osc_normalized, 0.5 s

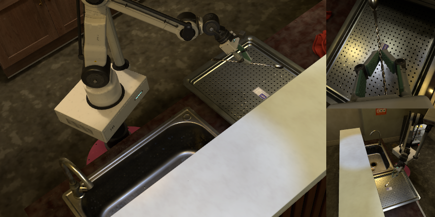R 631 334 453, 61 15 -78, 24 -97 0, 6. Camera 1257 -974 1941, -43 47 -77, 84 53 -14

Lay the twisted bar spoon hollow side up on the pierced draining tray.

[-0.056, 0.206, -0.676, -0.013, -0.005, 0.067, 1.00]
